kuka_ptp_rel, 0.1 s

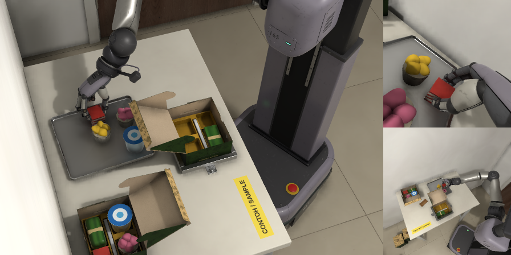R joints 132 53 29 103 62 34 -83, 583 -250 29, 19 25 -95, 89 -44 7, 26, tips 13 20 105, 20 58 106, 5 58 106, -8 35 52. Torso joints 689. Base. Camera 1173 499 1311, -46 -34 -82, -64 77 4

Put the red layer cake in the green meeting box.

PTP_REL {A1 0.50, A2 -0.08, A3 0.59, A4 -0.77, A5 1.85, A6 1.05, A7 -1.16}
GRIP(11.4)
